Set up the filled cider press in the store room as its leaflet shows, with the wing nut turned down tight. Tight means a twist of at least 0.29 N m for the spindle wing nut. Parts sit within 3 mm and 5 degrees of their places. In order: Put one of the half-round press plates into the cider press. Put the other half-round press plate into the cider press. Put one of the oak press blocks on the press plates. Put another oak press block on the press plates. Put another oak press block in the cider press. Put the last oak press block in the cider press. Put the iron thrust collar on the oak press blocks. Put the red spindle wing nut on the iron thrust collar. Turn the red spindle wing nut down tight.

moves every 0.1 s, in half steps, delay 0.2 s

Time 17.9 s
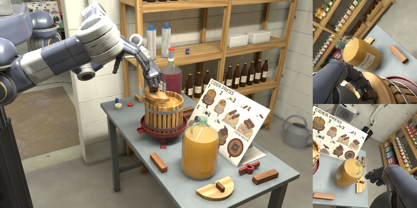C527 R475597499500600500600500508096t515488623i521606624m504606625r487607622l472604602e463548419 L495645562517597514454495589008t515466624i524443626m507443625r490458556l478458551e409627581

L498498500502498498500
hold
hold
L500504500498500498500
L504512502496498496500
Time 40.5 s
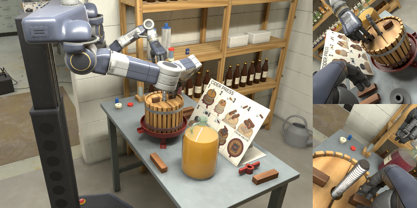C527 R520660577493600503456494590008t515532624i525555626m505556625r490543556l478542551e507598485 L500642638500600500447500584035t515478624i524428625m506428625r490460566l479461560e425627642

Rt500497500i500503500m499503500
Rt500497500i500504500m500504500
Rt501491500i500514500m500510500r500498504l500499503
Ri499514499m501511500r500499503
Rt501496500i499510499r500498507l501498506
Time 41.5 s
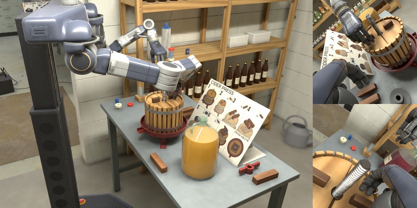C527 R520660577492600502456495590034t515522625i524571625m506571625r490541563l478540557e507598485 L500642638500600500446500584048t515485624i524422625m506422625r490460566l479461560e425627642

R507442488500506498500r500499501l501500501 L526538493502452504500
R516452455500516498500r500499501e507468448 L528542491500442506500
R528476415498530496500e499470406 L526542491500440506500
R524496387494542494500e486476381 L526540491500440506500
R504508378494548492500e472474372 L526536491500440506500
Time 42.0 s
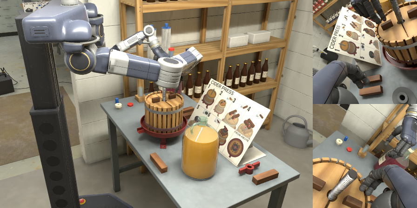C527 R522649573494600503462495592034t515522625i524571625m506571625r490541565l479539559e509592478 L506651637496600499420497560048t515485624i524422625m506422625r490460566l479461560e424633636

R486520381492552492500e462460378 L524536493498440506500
R474528387490556491500 L520536495498438504500
R465534400490554493500 L518532497498442504500
R458538414492552496500 L518528497496446504500
R456544426490550497500 L518528497496448502500
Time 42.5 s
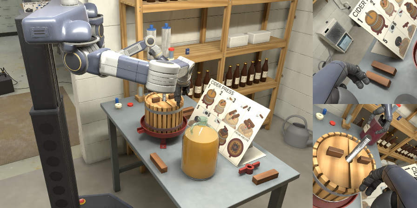C527 R524653541502600497508503600034t515522625i524571625m506571625r490540566l479539559e501581445 L513662635492599493400492506048t515485624i524422625m506422625r490460566l479461560e424641626

R453552436490548499500 L518528497496450502500e509510480
R453560442490548497500 L516526497496450502500e511506487
R451574447490552497500 L516528497496446502500
R448588455488554497500 L518530495494442502500
R453598470488552499500 L520532495494440500500
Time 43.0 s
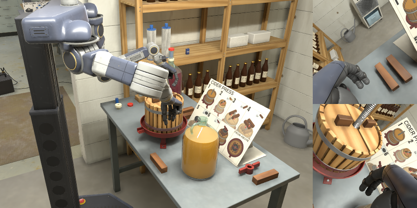C527 R512667520501599487553510584034t515522625i524571625m506571625r490540566l479539559e492583432 L519671635495599484410488458048t515485624i524422625m506422625r490460566l479461560e426645619

R463604482490546499500 L520534497494438500500
R474596491492536502500 L518534497494438500500
R484578497494526502500e482562531 L518536495494438498500
R492554498494516500500 L520536495494438498500
R496532498496510500500 L520534495494438498500e540490500
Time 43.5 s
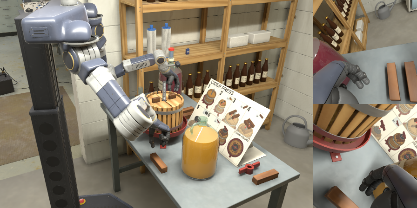C527 R501693512494598480584516551034t515522625i524571625m506571625r490540566l479539559e480616433 L525680634505597478448484416048t515485624i524422625m506422625r490460566l479461560e432646614

R498514500 L520536495494438496500e542488500
L522538493494438494500e546488494
L524540491496438494500e553484491
L524542491496440494500
L522538493496450494500
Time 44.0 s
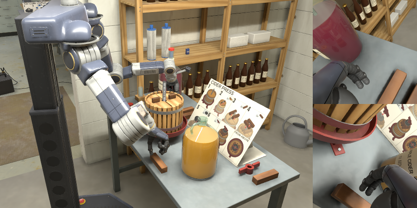C527 R500702512491597478589518543034t515522625i524571625m506571625r490540566l479539559e478622437 L532691632521596480503479402048t515485624i524422625m506422625r490460566l479461560e443644613

L520532493498460496500
L514522495500472498500
L508514496500482498500
L502506498
hold
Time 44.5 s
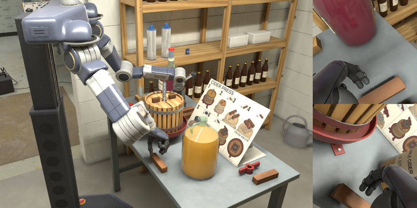C527 R500702512491597478588518543034t515522625i524571625m506571625r490540566l479539559e478621437 L539701631531594490543477413048t515485624i524422625m506422625r490460566l479461560e456640609

hold
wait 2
R500500500 L498500502
R500502502
hold
hold
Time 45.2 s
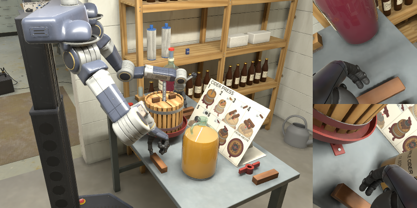C527 R500702512491597478588518543034t515522625i524571625m506571625r490540566l479539559e478621437 L539702631532594491546476415048t515485624i524422625m506422625r490460566l479461560e457639609

hold
L498512500
L498526500498498500500
L498536498
L498538500500500498500
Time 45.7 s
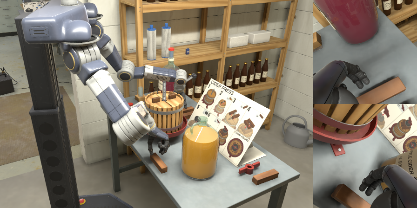C527 R500702512491597478588518543034t515522625i524571625m506571625r490540566l479539559e478622437 L539704631532594491546476415048t515485624i524422625m506422625r490460566l479461560e457639609

L498530500
L496518500
L496506500
L498502500
hold
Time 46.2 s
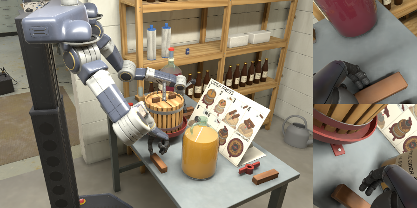C527 R500702512491597478588518543034t515522625i524571625m506571625r490540566l479539559e478622437 L539712631533594491546475415048t515485624i524422625m506422625r490460566l479461560e459639607

hold
Lt500495500i500504500m500504500
Lt500487500i500512500m500511500
Lt500487500i500512500m500511500
Lt500489500i500511500m500511500
Lt501496499i499501500m500501500
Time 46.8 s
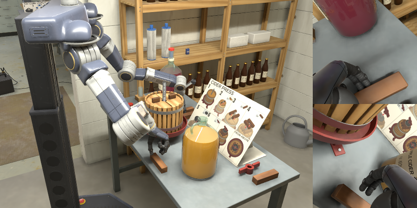C527 R500702512491597478588518543034t515522625i524571625m506571625r490540566l479539559e478622437 L539712631533594491546475415032t515476624i524430625m506429625r490460566l479461560e459639607

Lt501488496i499503498m500503498r500500497l500500498
Lt502480493i498506497m499506496
Lt502482495i499508498m499508497r500500497l501500497
Li499511498m500511497r500500497
Lm500511497r500500497l501500497
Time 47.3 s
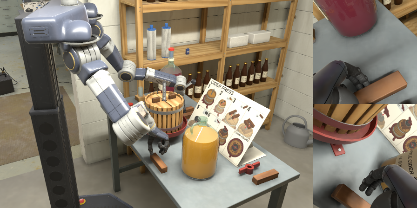C527 R500702512491597478588518543034t515522625i524571625m506571625r490540566l479539559e478622437 L539712631533594491546475415026t515472624i523431625m506431625r490460563l479461558e459639607

L498496500t501483495r500500497
L498488498t501482495r500500497l500500498
L498474500r500499497l500500498
L498450500500510500500
L500428500500524500500e477506521
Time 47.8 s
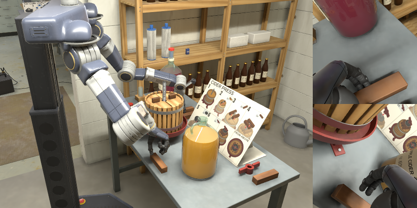C527 R500702512491597478588518543034t515522625i524571625m506571625r490540566l479539559e478622437 L539711631533594491546475415026t515473624i524433625m506432625r490460559l479461554e459639607

L502406500500538500500i499509497r499499499l500499499e473506527
L504392498500552500500e475502527
L506388496500560500500e480496529
L506392492500562500500r500499499l500499499e490490532
L509396490500562500500
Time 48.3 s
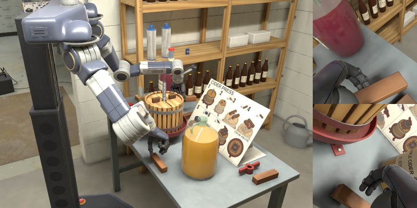C527 R500702512491597478588518543034t515522625i524571625m506571625r490540566l479539559e479622437 L540687630528594480515475404026t515473624i524433625m506432625r490459557l479460552e452641613

L511402487500562500500
L511408485500564500500
L511412481500564500500
L509414476500564500500e522460537
R498498498 L509416472500564500500
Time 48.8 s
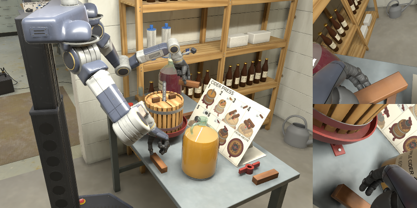C527 R500702512491597478588518543034t515522625i524571625m506571625r490540566l479539559e479622437 L543660627511594468458476413026t515473624i524433625m506432625r490458556l478459551e452636621

L510420466500562500500
L508424456498562500500
L507430448498562500500
L505438442500562500500
L499448432500562500500
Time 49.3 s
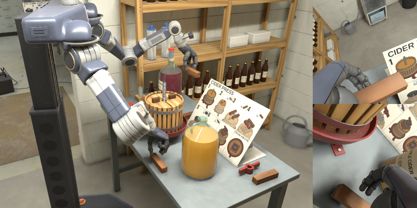C527 R500702512491597478588518543034t515522625i524571625m506571625r490540566l479539559e478622437 L545638617491594467416475452026t515473624i524433625m506432625r490458556l478459551e459625629

L494460424500564498500e532468496
L486476417500564500500e526478491
L478490415498562500500e525490481
L472506412498562500500e517502477
L464520412500562500500e513508475
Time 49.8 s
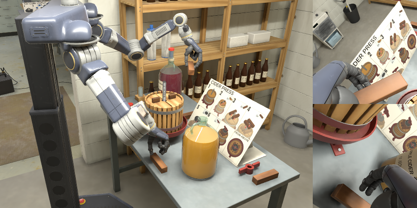C527 R500702512491597478588518543034t515522625i524571625m506571625r490540566l479539559e478622437 L544627597474594479404476510026t515473624i524433625m506432625r490458556l478459551e469616629

L456530414500562500500e509516474
L450536417498562500500e503520474
L440546423498560500500e495526476
L433552431500556500500
L437550449500546500500
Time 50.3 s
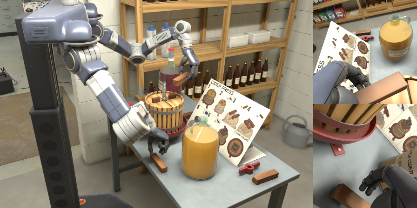C527 R500702512491597478588518543034t515522625i524571625m506571625r490540566l479539559e478622437 L533635574467594497427476563026t515473624i524433625m506432625r490458556l478459551e472619622

L444542467498536500500
L463532484498524500500
L482522495500512500500
L492512500500504502500
hold
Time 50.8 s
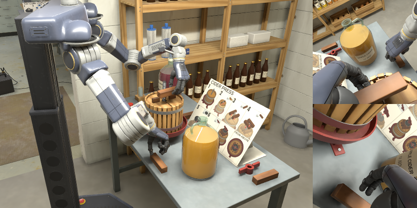C527 R500702512491597478588518543034t515522625i524571625m506571625r490540566l479539559e478622437 L519647563468594509453476585026t515473624i524433625m506432625r490458556l478459551e467627618

L498498500500500500500
Lt500483495m499510496r500499499l500499500
R498502500t500496500i500504500m500504500
R498512502502498500500t500493500i500507500m500507500 L496504506494500500500
R498524502 L493512510490498499500
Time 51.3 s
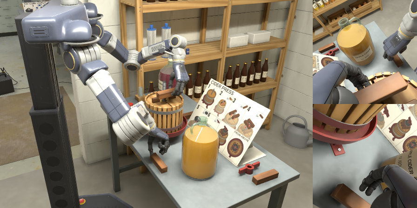C527 R500702512491597478588518543034t515522625i524572625m506571625r490540566l479539559e478622437 L519648563468594509455476586026t514473624i524433625m506432625r490458556l478458551e467628617

R498534500 L493526510490498499500
R498540500 L494538508492500500500
R498532500 L496538506
R498518500 L498532502498500500500
L498522500
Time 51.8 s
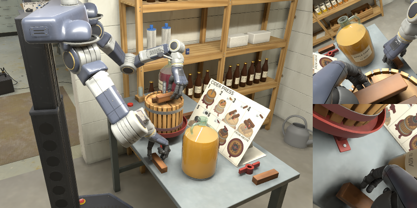C527 R500710512491597478588518544048t515515625i524578625m506578625r490540566l479539559e477624438 L518655565468595502454482587025t514473624i524433625m506432625r490457556l478458551e461632618

L498512500
hold
R498500500 L498500500
hold
hold
Rt500505500i500496500m500496500 Lt501487497i499506499m500508497
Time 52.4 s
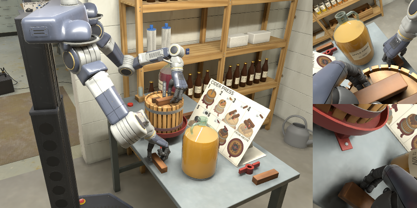C527 R500712512492597479588517544048t515515625i524578625m506578625r490540566l479539559e476625439 L518659565468595502454483587025t514473624i524433625m506432625r490457556l478458551e459634617

Rt500513500i500488500m500488500 Lt500495499i500502500m500503499
Rt500513500i500488500m500488500 Lt500501500i500499500m500499500
Rt500511500i500489500m500489500 Lt500502500i500498500m500498500
Rt500504498i499499499m500499499 Lt500503500i500497500m500497500
Rt501513496i499496498m500496497r500500498l500500498 Lt500503500i500497500m500497500
Rt502520493i499493497m500493496r500500497
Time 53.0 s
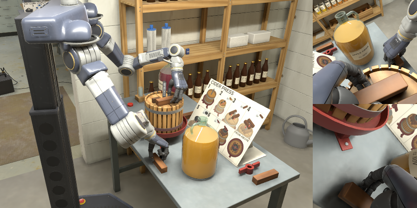C527 R500712512492597479588517544027t515525625i524568626m506567626r490540566l479539559e476625439 L518659565468595502454483587029t514475624i524431625m506430625r490457556l478458551e459634617

Rt502518495i499491498r500500497l501500497
Ri499490498m499490497r500500497
Rr500500497l501500498 L498488500
R498496500t501517495r500500497l500500498 L498476500
R498488500 L500456500t500501500i500499500r500501502l500501501
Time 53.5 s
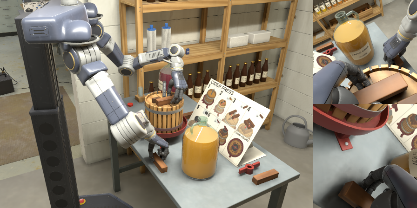C527 R500712512492597479588517544025t515528624i524568625m507568625r490540562l479540556e476625439 L518659565468595502454483587035t514478624i524429625m506427625r490457556l478458551e459634617

R498476500500498498500r500501497l500500498 L503442510500500494500t501501500r500502506l501502505
R496456502500490498500 L518458545499504480500t501501500i500499500r500500505l500501503e499484528
R492434502500482500500e527456481 L534484582498506466500t501501500r500501503l501501505
R480412507500468500500r499501498l500501499e537434476 L541508602498506454500r500500502l501501504
R465400512500454500500 L541524604499504448500r500500503
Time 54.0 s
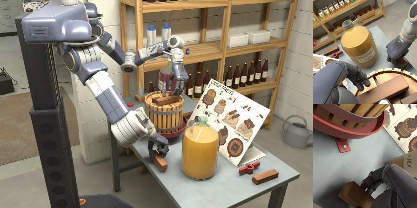C527 R500706512493597479587517547025t515528624i524568625m506568625r490541558l479540553e477623437 L520649569475597502454486588036t515479624i524428625m506427625r490459561l478460555e461631620

R453402518498444500500 L539538600499502450500r500500503l500500502
R449408523498440500500r500502499l500501499 L539550594498500454500l500500501
R446416529500442502500 L538564588500500466500r500500502
R446424537500442502500e553416527 L536578578501500482500r500501501
R448430543500440500500e556414543 L533590564500500492500r500501501
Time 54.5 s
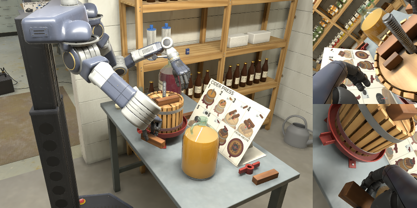C527 R491681516503597477558517580025t515528624i524568625m506568625r490542556l478541552e488602433 L533657597520598501455509589037t515479624i524427625m506427625r490459564l479461559e444638623

R451434550500440500500 L525600551
R453436558500442500500 L516606535
R459438566500442500500 L509604522
R468440578500440502500 L503590510
R479444591500442502500 L500572504
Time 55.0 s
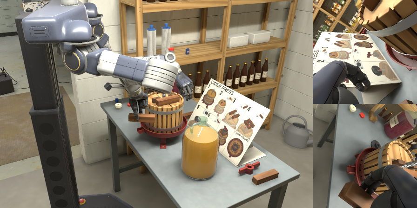C527 R477661529515597482505517598025t515528624i524568625m506568625r490543556l478542551e502580447 L542683614528596500456512589037t515479624i524427625m506427625r490460566l479461559e445639621

R497450600500450500500 L498550500
R517456603502460500500 L498528498
R539466600502478502500e507502564 L498510498
R557476593e507518556 Le502496506
R574488578e508534540
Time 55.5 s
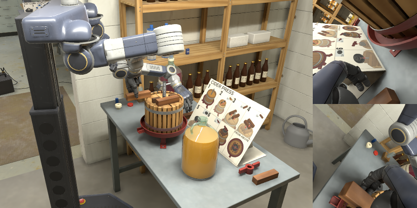C527 R474646556522597491456518588025t515528624i524568625m506568625r490543556l478542551e508562473 L543701616528596501456512589037t515479624i524427625m506427625r490460566l479461559e448639619

R583498562e506540530
R578508544e505538522
R563514525e503532514
R539516512502498498500e502524506
R520516503e500514504
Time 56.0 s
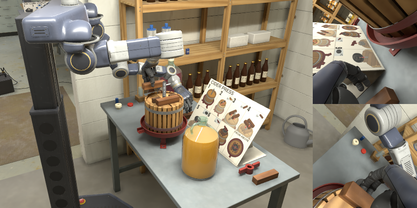C527 R494644577521597492454517587025t515528624i524568625m506568625r490543556l478542551e509570485 L543702616528596501456512589037t515479624i524427625m506427625r490460566l479461559e448638620

R506508498e500506502
R500500498e500502500
Re500502500 L498498498
Le506494500
hold
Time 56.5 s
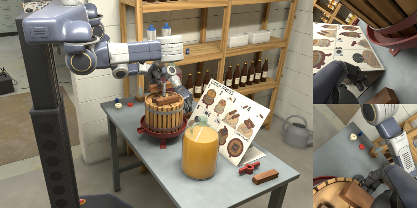C527 R500647579521597493453517587025t515528624i524568625m506568625r490543556l478542551e509573487 L543702616528596501456512589037t515479624i524427625m506427625r490460566l479461559e448639620

hold
hold
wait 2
R496496496 L498496496
hold
hold
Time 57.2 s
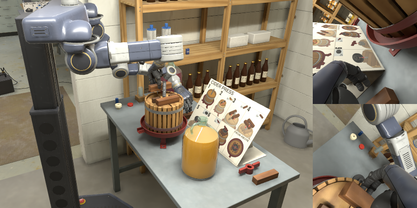C527 R500648579521597493453517587025t515528624i524568625m506568625r490543556l478542551e510573487 L543702616528596501456512589037t515479624i524427625m506427625r490460566l479461559e448639620

hold
R500506492502500500500 L498512498
R503516488504500502500 L498526498
R503530488506500502500 L498534498
R502536492 L498538498
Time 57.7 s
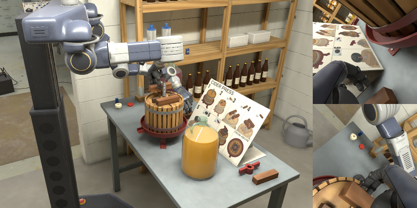C527 R500649578521598494453516587025t515528624i524568625m506568625r490543556l478542551e510573486 L543704616528596501456512589037t515479624i524427625m506427625r490460566l479461559e448639619

R500536494 L498532498
R498530498 L498518498
R496520498
R496510498 L496498498
R498504498 L496498498
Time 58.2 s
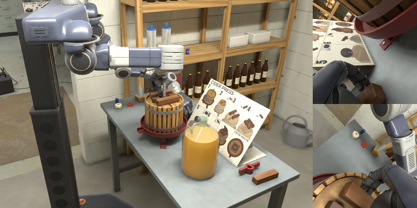C527 R501658577520598496453514587025t515528624i524568625m506568625r490543556l478542551e510580484 L543712616528596501456512589037t515479624i524427625m506427625r490460566l479461559e452638618

hold
hold
Rt501513497i499492498m500493497 Lt500497500i500504500m500504500
Rt500504499i500497499m500498499 Lt500490500i500510500m500510500
Rt500499500i500501500m500501500 Lt500495500i499502500m500502500
